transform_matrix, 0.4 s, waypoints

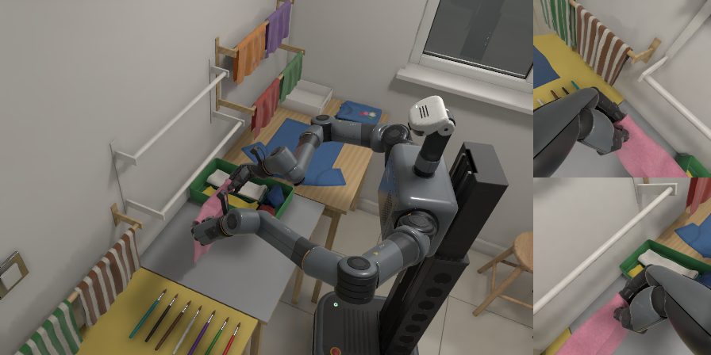R 644 -30 276, 63 50 -60, 30 -86 -40, 0, tips 18 42 122, 24 56 123, 6 49 124, -13 49 121. L 698 150 281, 24 -77 -59, -74 -54 40, 0, tips 17 -45 121, 24 -58 125, 6 -55 124, -13 -51 121. Base. Camera 465 1039 1346, 4 -73 -68, -99 -12 7
right matrix: 0.718 0.301 0.628 0.644 -0.072 -0.865 0.497 -0.030 0.692 -0.402 -0.599 0.276; gripper: 0.000; thumb: 0.018 0.042 0.122; index: 0.024 0.056 0.123; middle: 0.006 0.049 0.124; ring: -0.013 0.049 0.121
left matrix: 0.630 -0.739 0.238 0.698 -0.343 -0.540 -0.768 0.150 0.696 0.403 -0.594 0.281; gripper: 0.000; thumb: 0.017 -0.045 0.121; index: 0.024 -0.058 0.125; middle: 0.006 -0.055 0.124; ring: -0.013 -0.051 0.121
base: 0.000 0.000 0.000

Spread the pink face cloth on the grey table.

right matrix: 0.718 0.301 0.628 0.643 -0.072 -0.865 0.496 -0.030 0.693 -0.402 -0.599 0.277; thumb: 0.022 0.068 0.108; index: 0.023 0.043 0.117; middle: 0.006 0.039 0.119; ring: -0.013 0.050 0.121
left matrix: 0.630 -0.739 0.238 0.697 -0.343 -0.540 -0.768 0.151 0.697 0.402 -0.594 0.281; thumb: 0.021 -0.069 0.109; index: 0.023 -0.038 0.116; middle: 0.006 -0.048 0.121
